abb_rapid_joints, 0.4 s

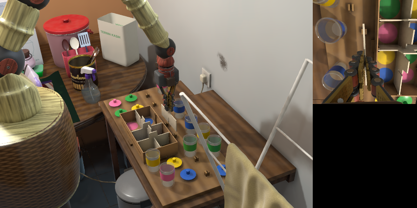R joints -18 35 38 79 1 27 97, 597 192 152, 1 1 -100, -98 -18 -1, 2. Torso joints 418. Base. Camera 253 -1132 1085, 18 81 -56, 97 -25 -5
MoveAbsJ [-18.5,35.3,37.5,79.0,0.9,27.0,97.3], vmax, fine, tool0;
g_MoveTo 1.8;
Set_torso [417.9];
Set_base [0.0,0.0,0.0];

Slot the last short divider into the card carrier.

MoveAbsJ [-22.1,27.2,38.3,85.8,0.1,28.3,68.6], vmax, fine, tool0;
g_MoveTo 0.0;
Set_base [0.0,0.1,0.0];
